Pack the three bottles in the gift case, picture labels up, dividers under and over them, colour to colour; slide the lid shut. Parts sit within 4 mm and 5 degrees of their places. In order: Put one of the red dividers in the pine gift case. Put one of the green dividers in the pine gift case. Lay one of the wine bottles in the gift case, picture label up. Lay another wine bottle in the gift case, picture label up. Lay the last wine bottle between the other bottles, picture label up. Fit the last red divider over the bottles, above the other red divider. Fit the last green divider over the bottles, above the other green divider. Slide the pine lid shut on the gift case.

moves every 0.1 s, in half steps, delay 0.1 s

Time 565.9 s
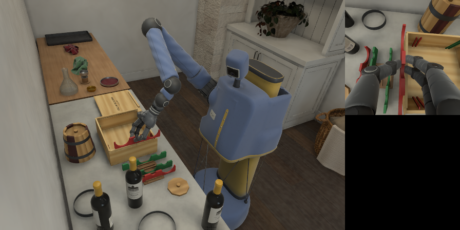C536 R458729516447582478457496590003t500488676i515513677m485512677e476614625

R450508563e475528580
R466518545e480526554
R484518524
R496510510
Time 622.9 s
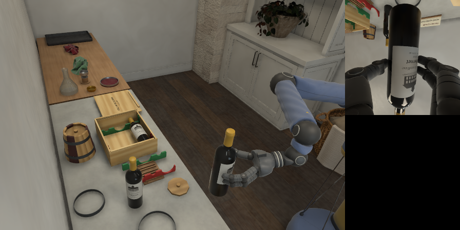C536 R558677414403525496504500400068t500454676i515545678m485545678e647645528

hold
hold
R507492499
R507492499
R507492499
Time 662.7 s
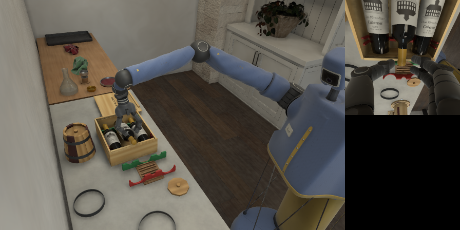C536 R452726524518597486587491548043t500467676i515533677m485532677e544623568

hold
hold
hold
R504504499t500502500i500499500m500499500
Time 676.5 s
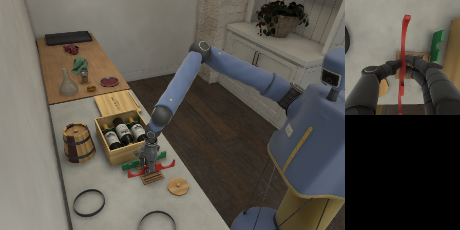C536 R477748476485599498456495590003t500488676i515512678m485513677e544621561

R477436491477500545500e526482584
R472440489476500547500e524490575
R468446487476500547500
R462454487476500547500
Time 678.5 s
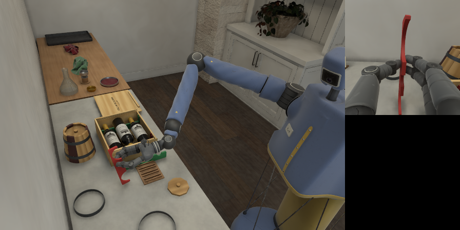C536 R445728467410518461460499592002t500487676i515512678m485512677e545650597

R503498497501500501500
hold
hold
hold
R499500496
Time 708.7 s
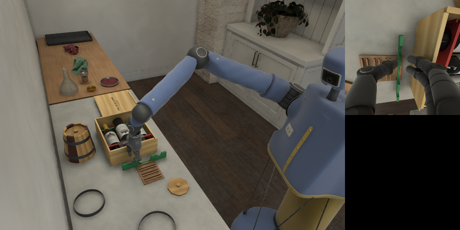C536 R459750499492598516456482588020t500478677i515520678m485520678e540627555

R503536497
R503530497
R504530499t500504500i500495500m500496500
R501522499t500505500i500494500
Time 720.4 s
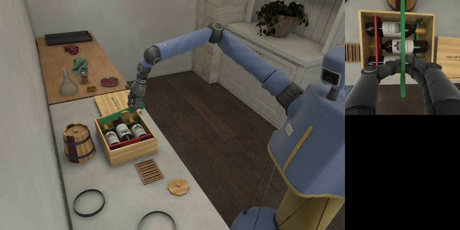C536 R450714565473596495459494591003t500487676i515512679m485513677e570615619

R461554569497502514500
R471560554496502513500
R483550531499502510500
R491534514499500507500
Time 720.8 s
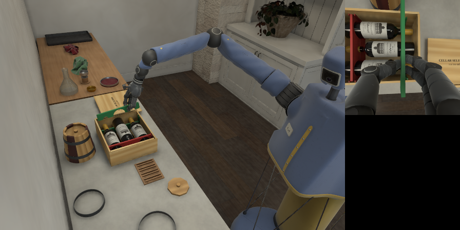C536 R441725581465593492460493592003t500487676i515512679m485512677e571625628

R499516501
hold
hold
hold
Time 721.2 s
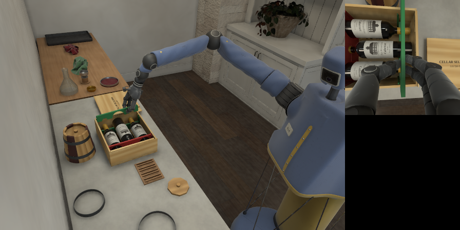C536 R439730583463592491461493592003t500487676i515512679m485512677e572628630

R504500499500500503500
R506506500499500507500
R508514503497498508500
R508520503496496507500
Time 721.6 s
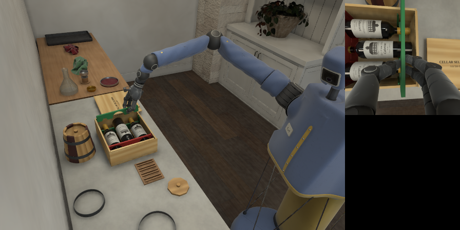C536 R439731583461592491461492592003t500487676i515512679m485512677e573629632

R507524501497498506500
R506526497
R504526496
R501522499e492516497
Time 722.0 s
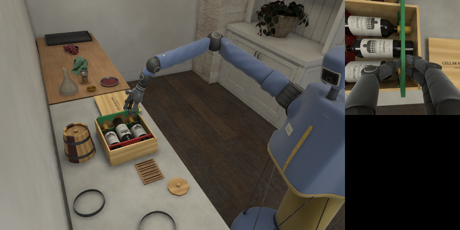C536 R440737583458590489460492591003t500487676i515512679m485512677e575633636

R501524499e490516496
R501528499e490518496
R503534497501500501500e487522496
R503534497504502504500e490516496
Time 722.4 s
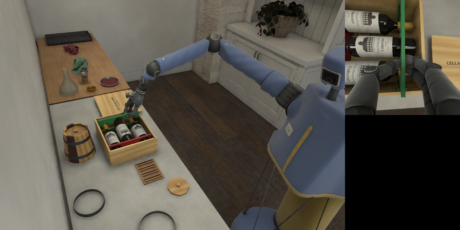C536 R440743583457590489460492591003t500487676i515512679m485513677e574635635

R504526496511506509500e486514491
R506518494518510510500e483518489
R504510493517510509500e485522490
R504506493513508507500e486520491
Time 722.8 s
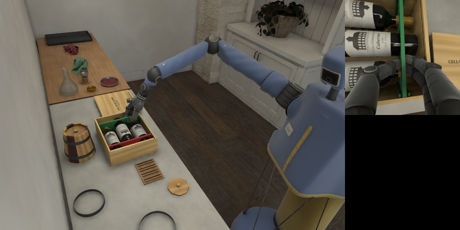C536 R440749583453588497464483592003t500487676i515512679m485513677e572637634

R504502496t500519491i500480490e490516496
Rt500515494i500484493m500484493
Rt500505498i500494498m500494498
Rt500499500i500501500m500501500
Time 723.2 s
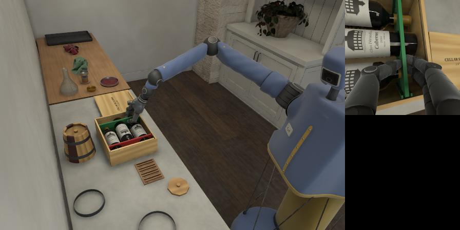C536 R440751583451587504467478592003t500488675i515512679m485514678e571639634

Rt500498500i500502500m500502500
Rt500496500i500503499m500502499
Rt500496500i500503499m500503499
hold
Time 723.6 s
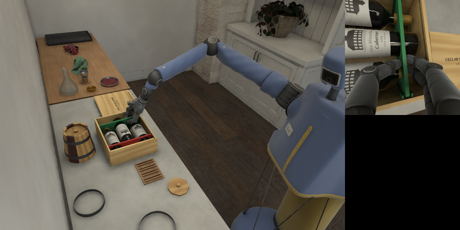C536 R440751583451587504468477592008t500485676i515515679m485517678e571640634

Rt500499500i500502500
Rt500499500i500503499m500500501
R501490499t500498501i500502500
R501482499i500501500
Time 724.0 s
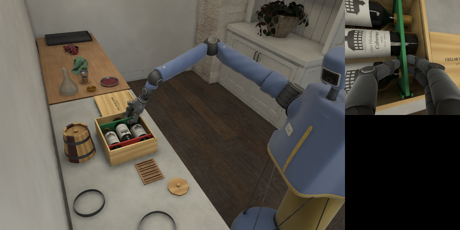C536 R440751583451587504468477592014t500482676i515518679m485519678e571639634

R501468499
R503454500
R504440499
R503432497
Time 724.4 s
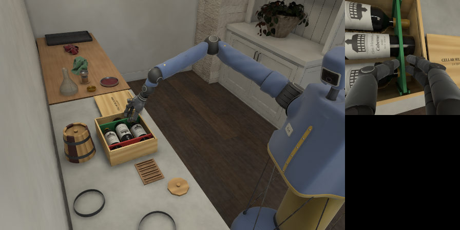C536 R440745583450587504468477592016t500481677i515519679m485518678e572637634

R503444497501500499500
R500458497
R501478499
hold
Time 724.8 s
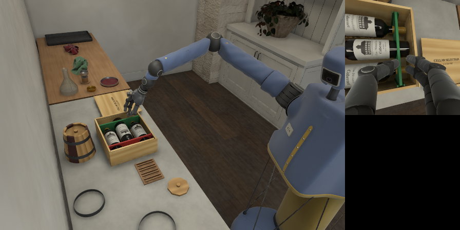C536 R440734583451587504467477592016t500481677i515519679m485518678e573633634

hold
hold
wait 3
R501494499
hold
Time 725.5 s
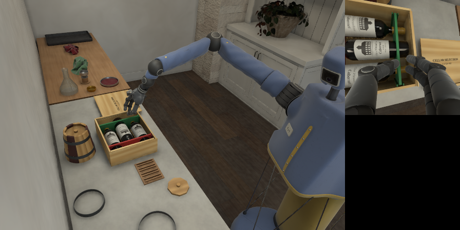C536 R440733583451587504467477592016t500481677i515519679m485518678e573632634

hold
hold
R503488503496506501500t500492500i500507500m500508500
R504480513492512500500t500490500i500508500m500509500
R503472531482518498500
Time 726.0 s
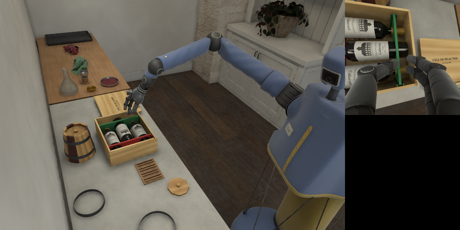C536 R440732584451587504470479593022t500477677i515522679m485521678e574632634

R503468551473526498500
R504470575467534498500t500499500e534522543
R505476593463538497500
R504486603463540497500
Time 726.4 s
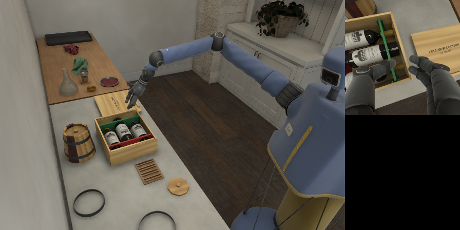C536 R441727596452588496490499600034t500471677i515527679m485527678e580635641

R505496613463540497500
R505504616463540497500
R505510616463540497500
R505518616465538498500e531546534
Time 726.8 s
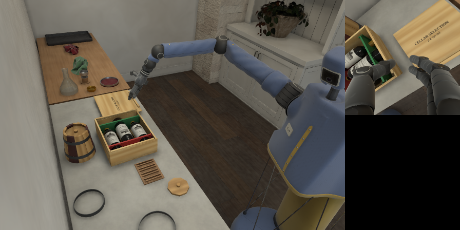C536 R441727620452587486520526594034t500471677i515527679m485527678e589643652

R505522619465538498500e530542530
R506526617465540498500e527546527
R506532612465540498500e522548523
R506542606463540500500
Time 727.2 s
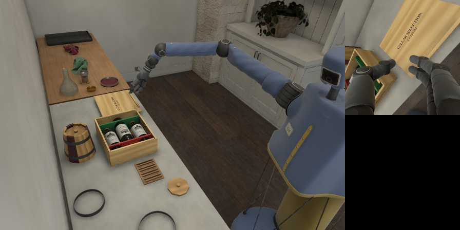C536 R442733645448583477545549575034t500471677i515527679m485527678e596652659

R505548599463540500500
R505550582467536498500
R505544559473530498500
R504534535480524500500
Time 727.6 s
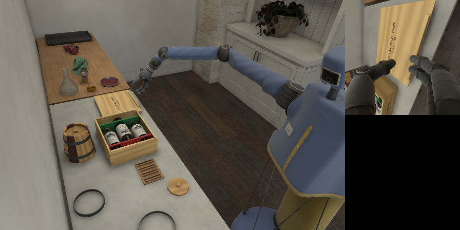C536 R442744665443577472563563545034t500471677i515527679m485527678e600662663

R503522517486516500500
R504510504
R503500500499502501500
R504496499
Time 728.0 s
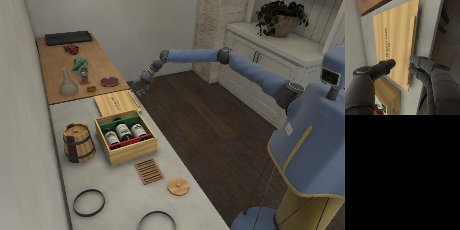C536 R443748669440575470567567533034t500471677i515527679m485527678e602667664

hold
R503498497
R500506497
R500518497
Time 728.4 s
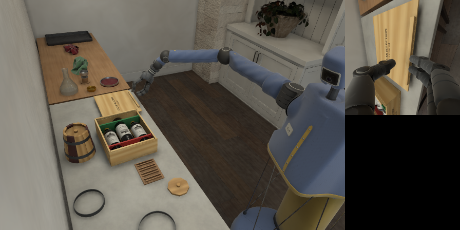C536 R443749669440574471567567533034t500471677i515527679m485527678e602667665

R499536496
R497548497
R496550496
R492542494
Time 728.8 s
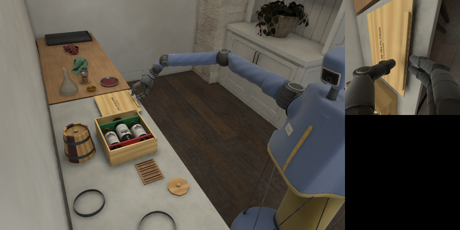C536 R442758669440575471567567533034t500471677i515527679m485527678e600670664

R487528490
R483514486
R480504486
R477498486
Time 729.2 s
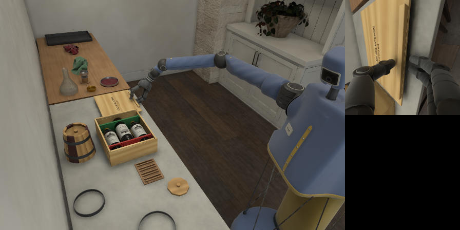C536 R438764667440575470567567533034t500471677i515527679m485527678e597673661

R477494486499500504500
R483492489497500508500t500504500i500494500m500495500
R494488494494500514500t500512500m500489500
R501484499490500521500t500511500i500494500m500494500
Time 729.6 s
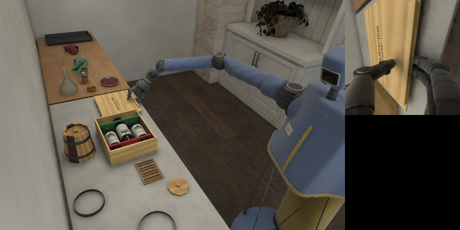C536 R433764665437572469564570532030t500473677i515525679m485525679e593675659

R508484503487502527500t500505500i500498499m500499499
R511484503484500530500t500501499i500497498m500496498
R511484503486500531500t500505497i500492497m500492497
R510484501486500531500t500512494i500487496m500486496
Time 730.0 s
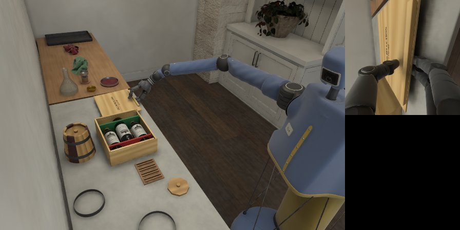C536 R434761665426556463550583525018t500481676i515521678m485521678e603680665

R510486499484500530500t500519491i500483494m500482494
R510486501484500530500t500517492i500485494m500484494
R508486500486500531500t500511496i500490497m500489496
R508486503486500531500t500508497i500492498m500491497
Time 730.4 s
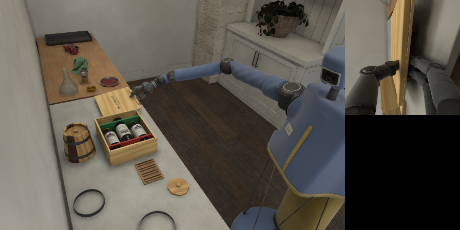C536 R435759666416536459532593516003t500489673i515514676m485514676e611688668

R507488501486500531500i500493498e490554487
R507488499484500530500t500509497i500493498m500493498
R504488499487500524500t500508497i500494498m500494498
R504492499491500517500t500508497i500495499m500495499
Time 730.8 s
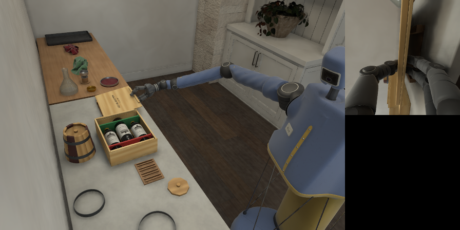C536 R436757666411515457514599506007t500485675i515515676m485514676e612696668

R503492497t500508497i500496499m500496499
R503492497497500506500t500507497i500497499m500496499
Rt500506497i500497499m500496499
Rt500509496i500495498m500494498
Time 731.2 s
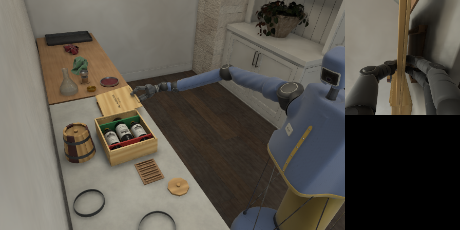C536 R436756666411510456509600504009t500484676i515516677m485516677e612699667

Rt500516492i500489496m500488496
Rt500522488i500484493m500483493
R501490499500500503500i500484494
R501486499t500521489i500483494m500482493
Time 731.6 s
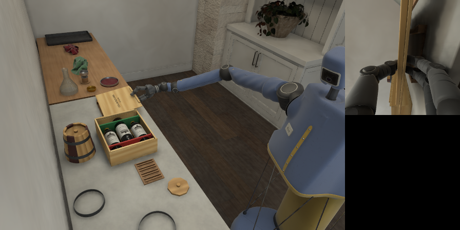C536 R436757666411509456509600504006t500487674i515515676m485515677e612700667

R501480499497500506500t500519491
R501476496t500515492
R501482496497500506500t500515493i500484493
R501482499
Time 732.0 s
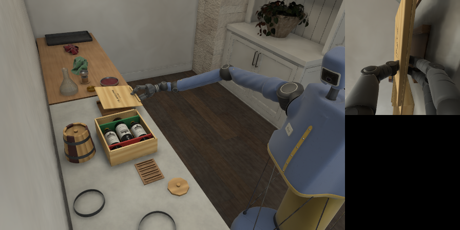C536 R436754666411507456507600503001t500490672i515514676m485513676e612700667

hold
hold
hold
R503486497
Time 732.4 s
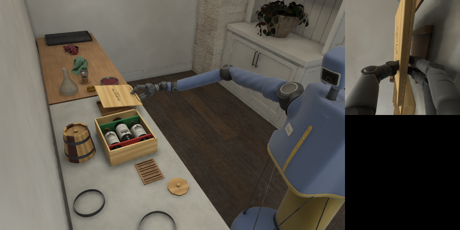C536 R436753666410506456506600502001t500490673i515514676m485513677e612700667

R506476494
R521458487500500503500
R537446478
R561438468500500500500
